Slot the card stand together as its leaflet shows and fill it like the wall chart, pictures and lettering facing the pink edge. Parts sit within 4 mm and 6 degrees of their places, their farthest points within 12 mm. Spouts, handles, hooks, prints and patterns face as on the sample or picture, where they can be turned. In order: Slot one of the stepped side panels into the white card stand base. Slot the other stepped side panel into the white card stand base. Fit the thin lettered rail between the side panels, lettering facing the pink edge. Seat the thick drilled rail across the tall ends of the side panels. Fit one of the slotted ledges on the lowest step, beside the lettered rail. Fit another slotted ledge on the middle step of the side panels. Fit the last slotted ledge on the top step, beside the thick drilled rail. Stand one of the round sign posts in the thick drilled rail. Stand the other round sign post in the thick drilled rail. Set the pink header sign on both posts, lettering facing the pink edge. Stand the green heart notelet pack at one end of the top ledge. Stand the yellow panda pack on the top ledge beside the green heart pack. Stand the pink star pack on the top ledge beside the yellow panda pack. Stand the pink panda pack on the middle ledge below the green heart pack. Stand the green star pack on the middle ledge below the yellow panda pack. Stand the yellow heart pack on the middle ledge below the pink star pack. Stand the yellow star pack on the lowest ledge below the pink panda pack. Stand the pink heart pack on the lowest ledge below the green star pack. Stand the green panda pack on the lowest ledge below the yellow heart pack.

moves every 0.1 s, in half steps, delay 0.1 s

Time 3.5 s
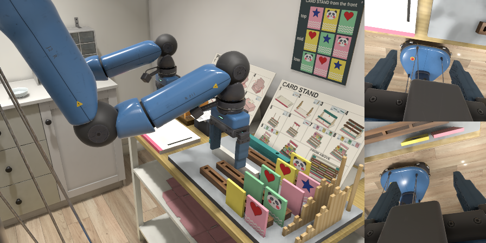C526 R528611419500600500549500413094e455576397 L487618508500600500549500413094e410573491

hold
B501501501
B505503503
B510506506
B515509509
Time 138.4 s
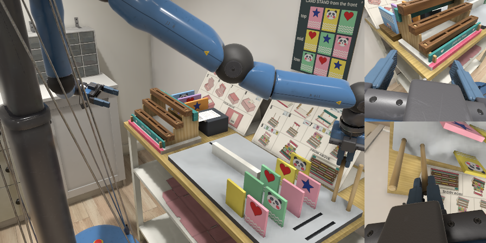C526 R616630438513597522414500551011e532555438 L419640590595525482477519405094e386597529

R500488500
R500474500500500500496
R500458500
R497442503
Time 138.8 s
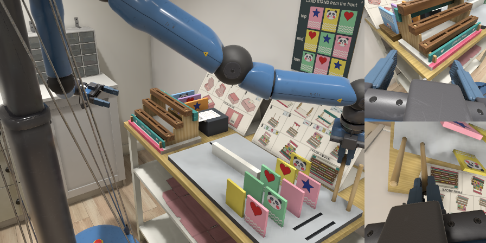C526 R616628438513597522414500551010e531556438 L419640590595525482477519405094e386597529

R487422514
R474412528500498500500
R459418547500492500500
R445434563499488497500
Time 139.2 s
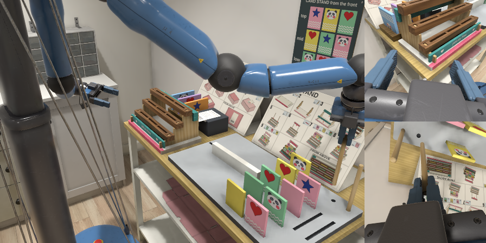C526 R614614440513597522414500551010e527562440 L420640590595525482477519405094e386597529

R437452575500484489500
R433466579502482486500
R432478581503482484500
R431488583501482483500
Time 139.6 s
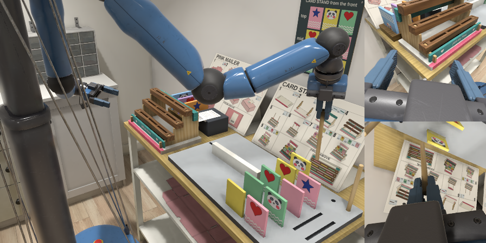C526 R600599457518596523409508541010e516574447 L419640590595525482477519405094e386597529

R431492585502482486500
R430494587503482488500
R430494587504482491500
R428494586504482491500
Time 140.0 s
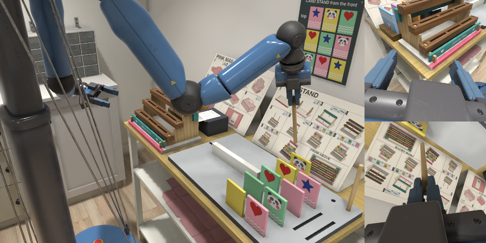C526 R587597473526593527406517530010e502585454 L419640590595525482477519405094e386597529

R429494584505482494500
R428494586504482495500
R426492585503480497500
R426492585504480500500
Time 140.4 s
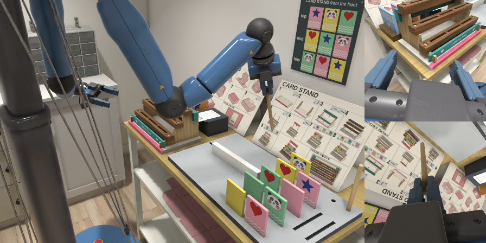C526 R569595495527590534404523516010e490590459 L419640590595525482477519405094e386597529

R426494585504482500500
R426494585504482502500
R427494583504482502500
R427492583504482502500
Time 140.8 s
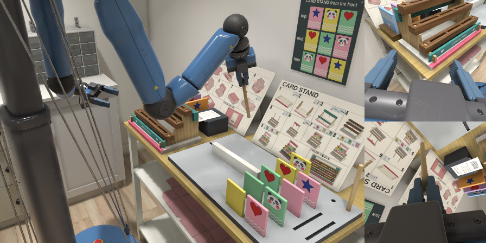C526 R552594514523589539403523503010e483592463 L419640590595525482477519405094e386597529

R427494583503482503500
R427494583503482503500
R427492583503482503500
R424492584503482503500
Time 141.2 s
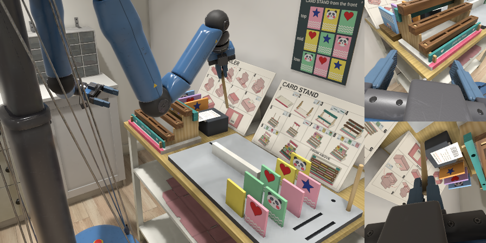C526 R537593530517589543403522491010e479592468 L419640590595525482477519405094e386597529

R425492582503480503500
R427492583503480503500
R427494583501482503500
R425494582498482504500
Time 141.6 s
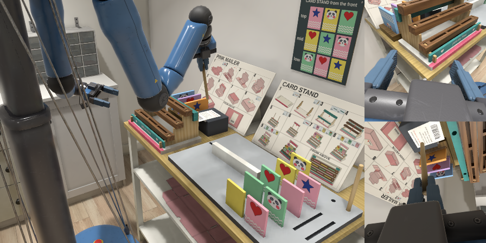C526 R521591548508588546405520478010e477591476 L419640590595525482477519405094e386597529

R425492582498482504500
R426492581497482503500
R426494581494482504500
R424498580493482506500
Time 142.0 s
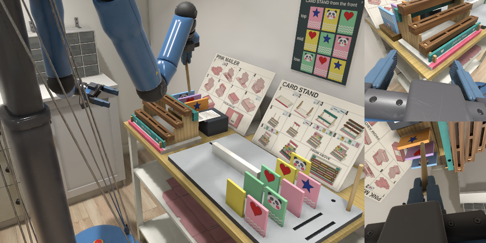C526 R502590569499590544409518463010e475587487 L419640590595525482477519405094e386597529

R426504576491484505500
R432508572488486503500
R446514557482490505500
R461520537478494505500
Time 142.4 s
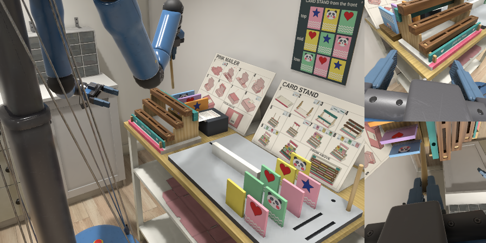C526 R487590584492592538413512452010e472580501 L419640590595525482477519405094e386597529

R478522519480498504500
R490518507488500503500
R498510499495500502500
hold
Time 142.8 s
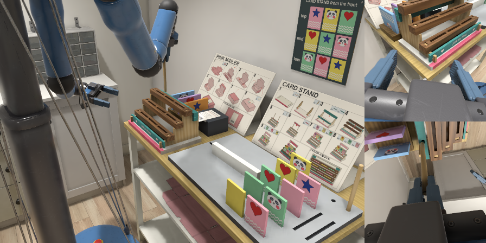C526 R479595592487597522415501447010e470574509 L419640590595525482477519405094e386597529

hold
hold
hold
R500502500
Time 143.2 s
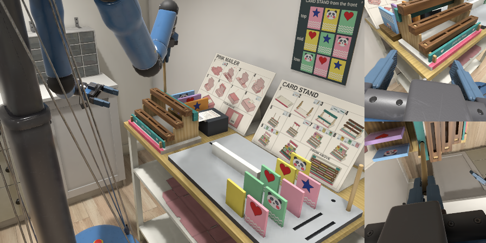C526 R479596592487597522415500447010e470574509 L419640590595525482477519405094e386597529

R500504500
R500506500
R500508500
R500510500
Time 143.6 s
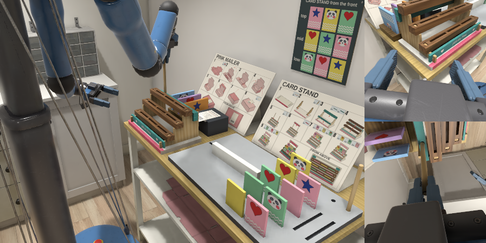C526 R479597592487597522415500447010e470574509 L419640590595525482477519405094e386597529

R500510500
R500510500
R500514500
R500516500
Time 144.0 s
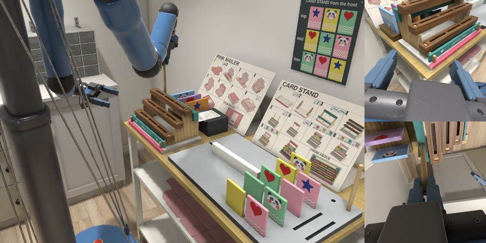C526 R479598592487597522415500447010e470574508 L419640590595525482477519405094e386597529

R500518500
R500520500
R500520500
R500520500
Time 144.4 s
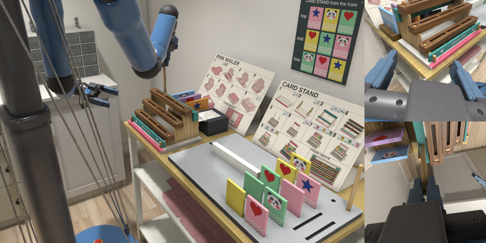C526 R479600592487597522415500447010e470575508 L419639590595525482477519405094e386597529

R500522500
R498522499
R499520497
hold
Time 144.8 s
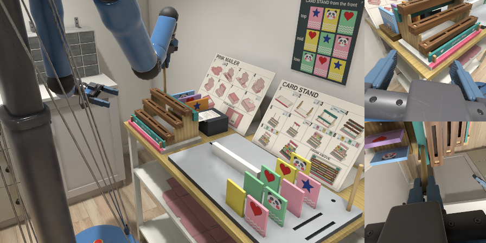C526 R479602592487597522415501447010e470576507 L419639590595525482477519405094e386597529

hold
R500520500
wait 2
R499522502
R501524503
R501524503
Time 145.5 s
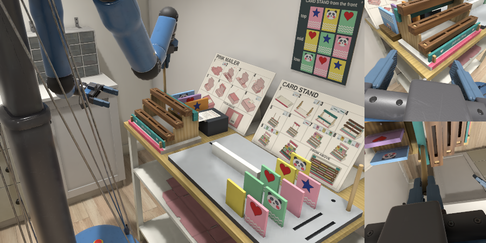C526 R479602592487596523415501447010e470576507 L419639590595525482477520405094e386597529

hold
hold
R500512500
R500504500497500501512
R500502500
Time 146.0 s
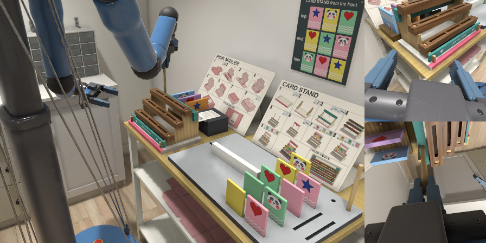C526 R479602592487597522415501447010e470576507 L419639590595525482477520405094e386597529

hold
hold
R499500497
hold
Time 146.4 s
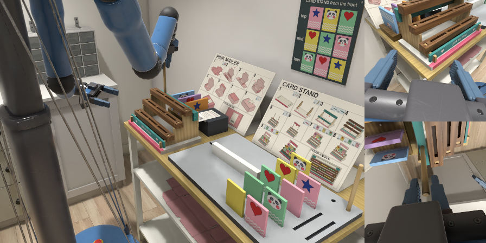C526 R479602592486597521415500447022e470575507 L419640591595525482477519405094e386597529

R500496500
R500484500
R500466500
R500448500504500500500
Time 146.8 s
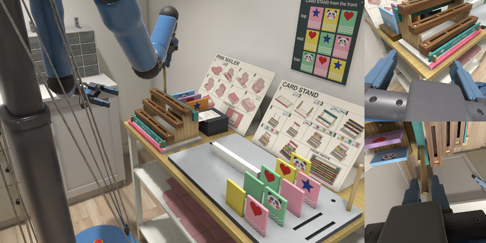C526 R479602592486597521415500447022e470575508 L419640590595525482477519405094e386597529

R506440496510500498500
R519452482517502497500
R535470467523506493500
R548484452523512493500
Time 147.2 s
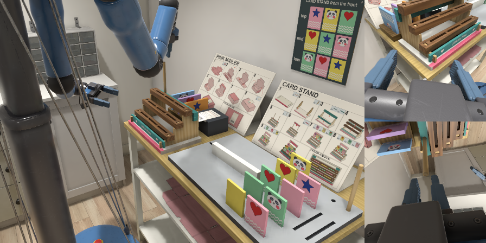C526 R481589590488595529415505448022e471575507 L419640590595525482477519405094e386597529

R559492437519518493503
R568502428511522494500
R571508425506524496500
R570512422502526496500
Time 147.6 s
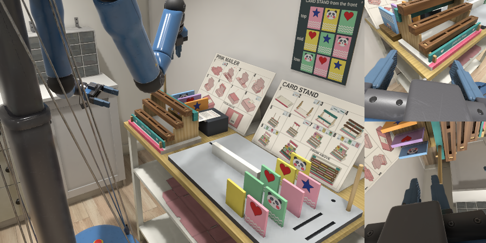C526 R494587577498590543410517461025e473584494 L419639590595525482477519405094e386597529

R571514420499526497500
R572514419499524497500
R572514419499524497500
R572514419499526497500
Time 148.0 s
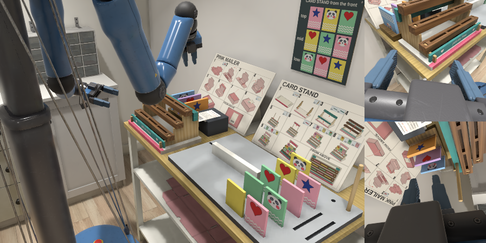C526 R510590559508590544404519479025e475589481 L419640590595525482477519405094e386597529

R572514419500526496500
R572514419500524496500
R570514418497524497500
R570514418496524498500
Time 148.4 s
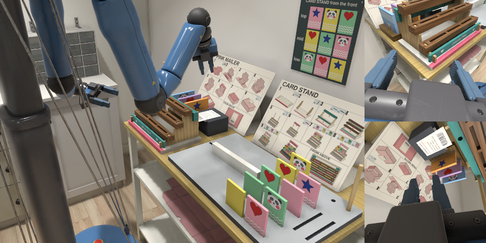C526 R526593541518589541402521498025e475592471 L419640590595525482477519405094e386597529

R572514419497524501500
R570514418497526503500
R570514418497526503500
R569514420497524503500
